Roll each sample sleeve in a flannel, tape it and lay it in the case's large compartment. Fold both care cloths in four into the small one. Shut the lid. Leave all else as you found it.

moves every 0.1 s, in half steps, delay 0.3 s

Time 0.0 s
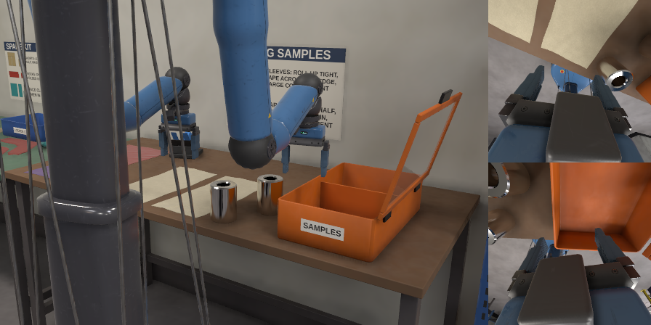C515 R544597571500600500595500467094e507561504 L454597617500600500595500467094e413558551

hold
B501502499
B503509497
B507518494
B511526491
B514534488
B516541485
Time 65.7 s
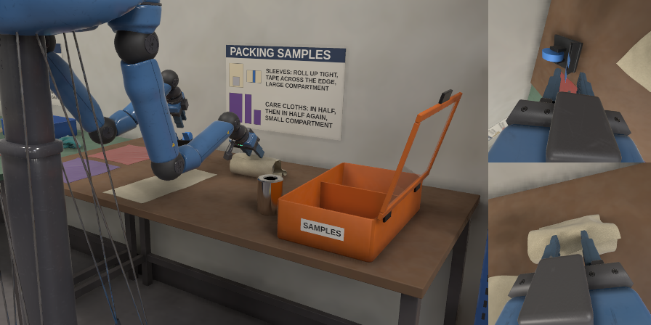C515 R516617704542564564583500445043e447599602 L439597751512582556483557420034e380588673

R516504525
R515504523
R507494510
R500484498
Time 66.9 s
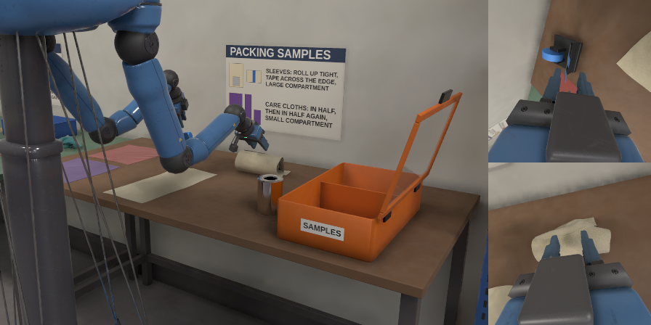C515 R520612711542564564583500445043e452596610 L439597751512582556483557420034e380588673

hold
hold
hold
hold
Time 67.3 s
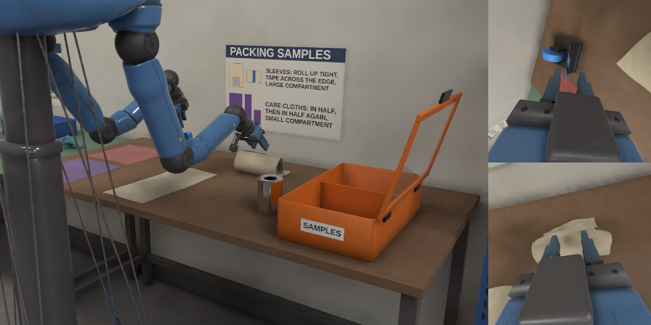C515 R520612711542564564583500445043e452596610 L439597751512582556483557420034e380588673

hold
hold
hold
hold
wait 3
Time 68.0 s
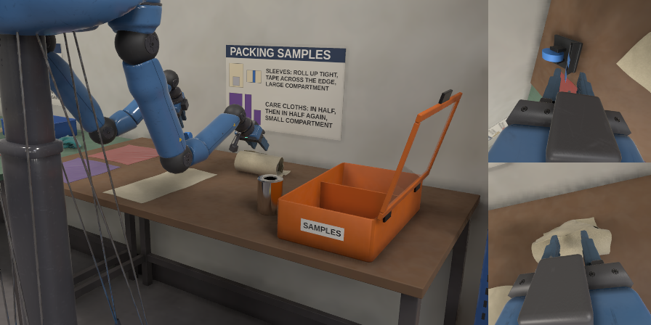C515 R520612711542564564583500445043e452596610 L439597751512582556483557420034e380588673

hold
R500498500499512508497 L500502502
R502496500501524516500 L500504504500500500497
R502496502501528518500 L500504506
R502498500501528520500 L500504506498500500500
R502498498501528520494 L500506504
R502496500499526520490 L500508504500502500496
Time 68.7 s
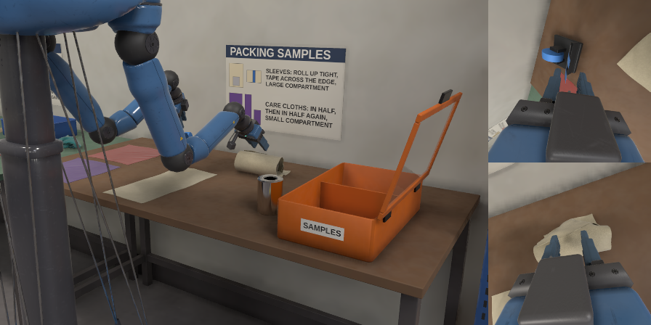C515 R520612711544568559576507436042e453595611 L439598752512582556483557420034e380588673

R502496500499526520500 L500508506
R502496500501526518497 L502508506498500500500
R500498500501528518500 L502508506
R500496500501528518497 L500508506
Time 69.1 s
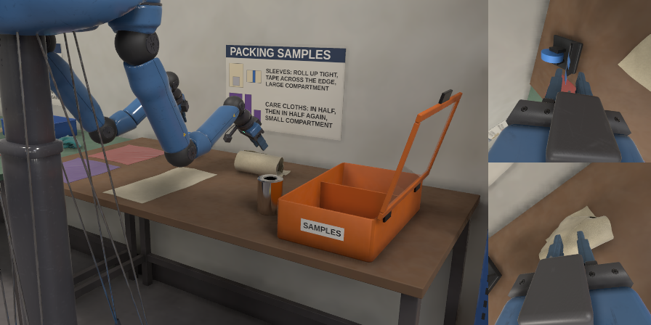C515 R521611711545574550559517421030e454592616 L439599753512582555482557419029e380588674

R500498500501526520500 L500508506500502502500
R500498500501526520496 L502508506500502502497
R500496500499526520500 L502508506
R500496500499526518497 L502510506498500500500
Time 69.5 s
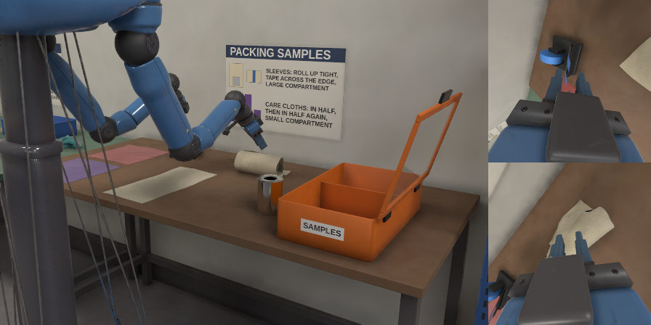C515 R521611711543580541538525411024e457589621 L440601755512583554482556419029e380588674

R500496500501528518500 L502512506
R500498500501528520497 L501510508
R500496500501526520500 L499510508500502500500
R498496500501526520496 L501512508
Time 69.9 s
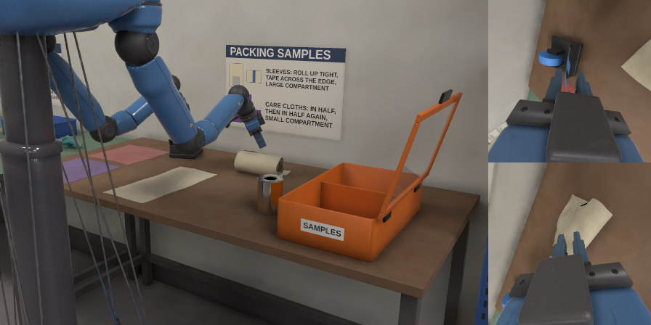C515 R521610711538587532515529405017e460585627 L440603756512584554481555418026e380587675

R498496500501526518500 L502512506
R500496500501526518500 L501512508
R500496500499528520500 L501512510498500500497
R500496502501528520497 L501514510
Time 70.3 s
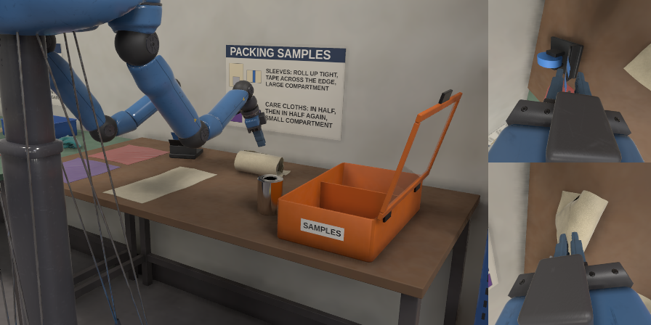C515 R521610711531592526490530405010e463581631 L440606758512584553481555419026e380587676

R498496502501526518500 L501516510
R496496502501526518495 L503516508
R498494502501526520500 L503516508
R498496500499524518500 L501514510
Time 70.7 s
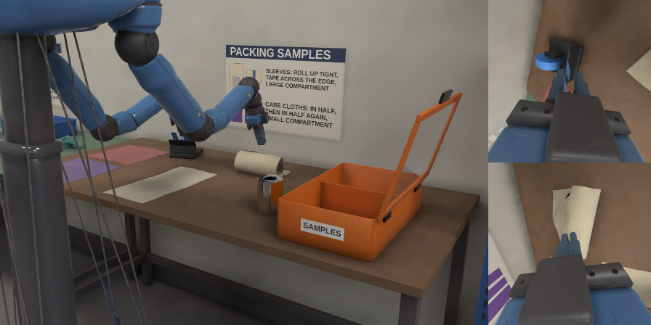C515 R521609712521596520466527410004e467577635 L441610760512584552481554418023e380587677

R500496502499516510500 L500508506
hold
hold
hold
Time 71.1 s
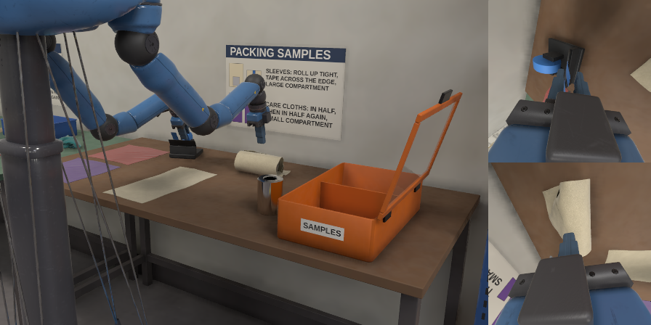C515 R520608712512598517447521418000e470572638 L441613762512584552481554418023e380586677

hold
L500500500500500500477
hold
hold
hold
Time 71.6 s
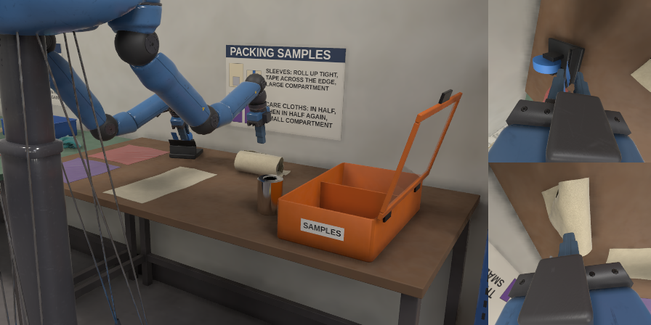C515 R520608712512598517446521419000e471572638 L441613762512584553481554418023e380586677

hold
hold
hold
hold
L500494498
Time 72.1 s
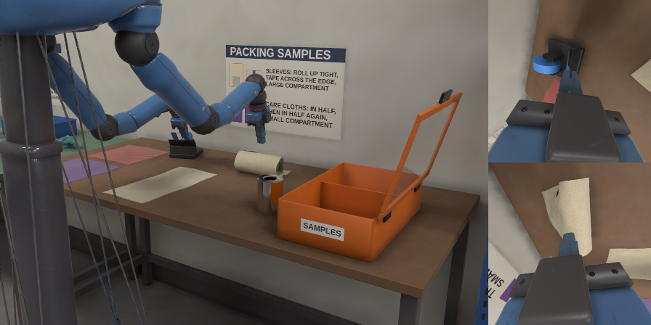C515 R520608712512598517446521419000e471572638 L441613762512584553481554418002e380586677

L500490498
L500486498
L500482496
L500480496
L500478494502500498500
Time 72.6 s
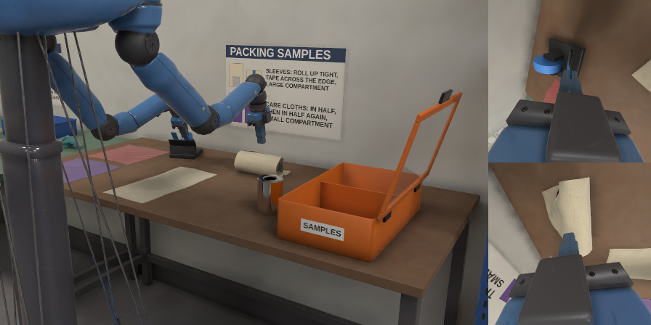C515 R521608713512598517446520419000e471572638 L441613763512584552481554418002e380586678

hold
hold
R498498496
hold
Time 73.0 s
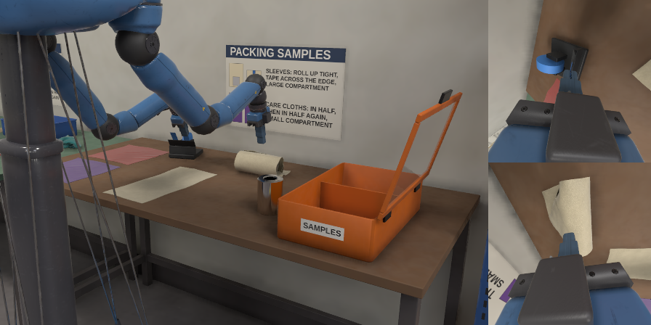C515 R520608713512598517446520418000e471572638 L441611763512584553481554418002e380586678

L500492498
L502492504
L503492510
L503494512
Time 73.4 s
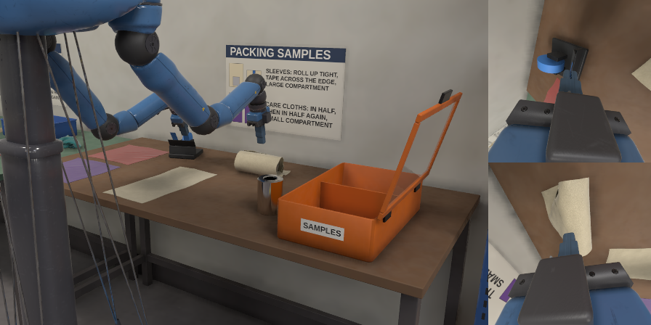C515 R520608712512598517446520419000e471572638 L441611763512584553481554418002e380586678

L503494514
L505494514
L505494516
L503496514
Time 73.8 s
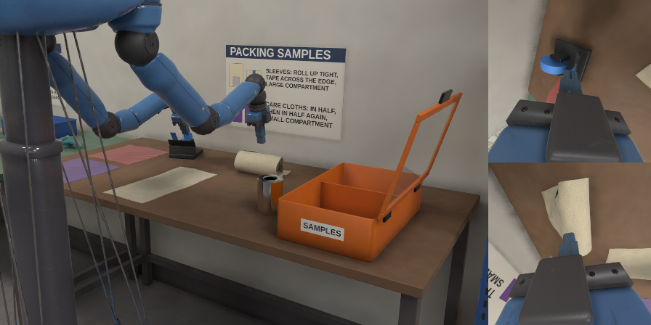C515 R520608712512598517446521419000e471572638 L442610765512584553481554418002e381584679

L503496512
L501498508
hold
hold
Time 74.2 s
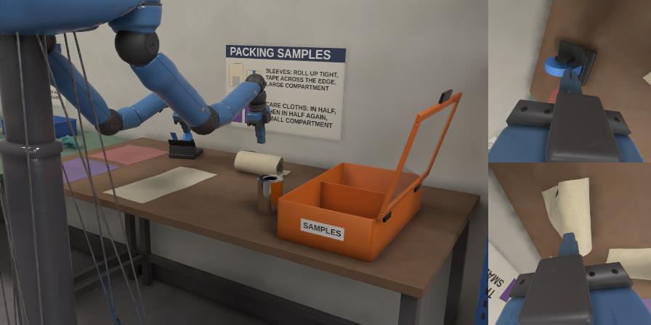C515 R520608712512598517446521419000e471572638 L443609769512584553481554418002e382582682

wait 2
L500492502
L502488504
L502486506
L501488508
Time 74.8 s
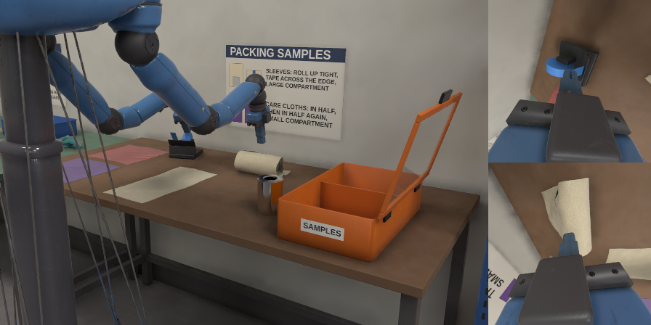C515 R520608712512598517446521419000e471572638 L443609770512584553481554418002e383582683

L501488508
L502488506
L502488506
L499490508
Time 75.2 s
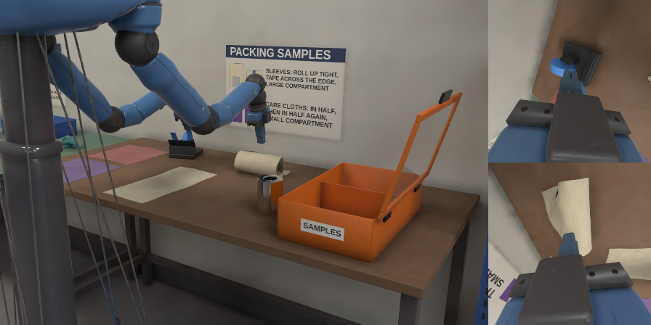C515 R520608712512598517446521419000e471572638 L444606771513584553481555418002e384580684

L500494504
hold
hold
hold
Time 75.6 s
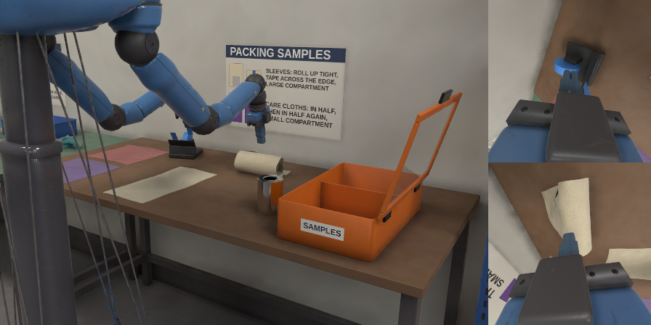C515 R520608712512598517446521419000e471572638 L444604773512584553481554418002e385579686

B501496500
B502484500
B503468500
R508502495502500502500 B504456500
B505450500
B505451500
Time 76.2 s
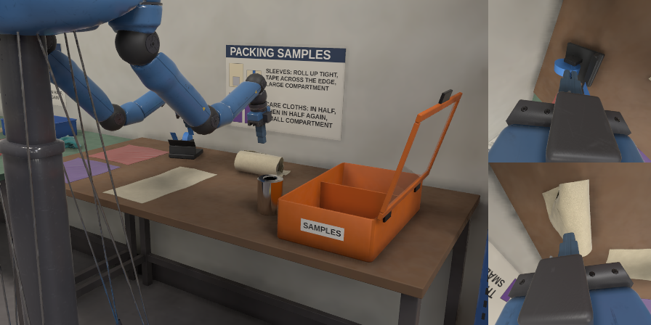C515 R522608711512598516446521418000e473572637 L445604772513584553481554418002e387579685

R500500500 B504459500
B503474500
B501491500
R488494507
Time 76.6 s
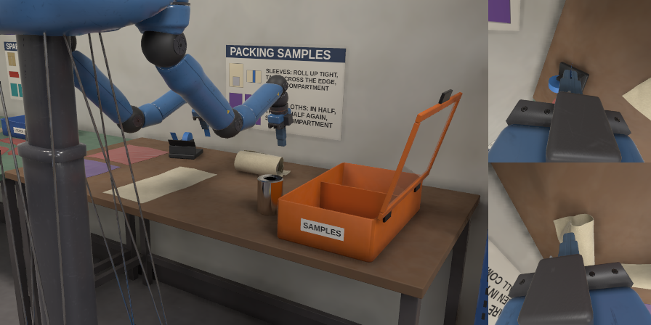C515 R542608700511598517446521419000e492572627 L466604761512584553481555419002e406579675

hold
hold
hold
hold
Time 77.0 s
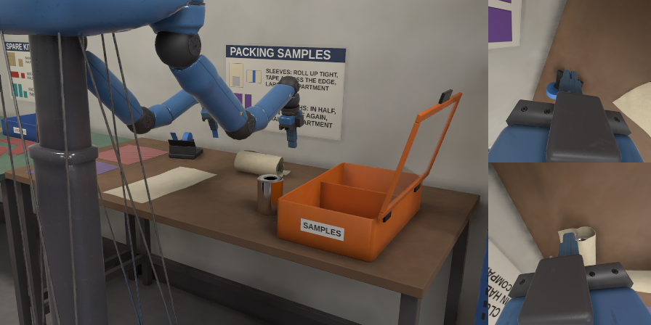C515 R548608697511598517446521419000e498572623 L472604758512584553481555418002e412579672

hold
hold
hold
hold
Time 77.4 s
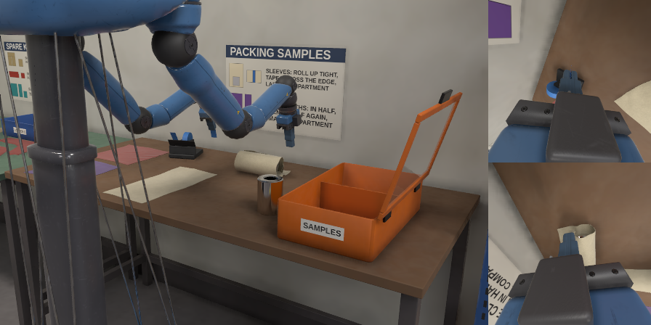C515 R547608698511598517446521419000e497572624 L471604759513584553481555418002e411579672

hold
hold
R492498507 L518498463510506497500
R481498519 L535496428521512491500
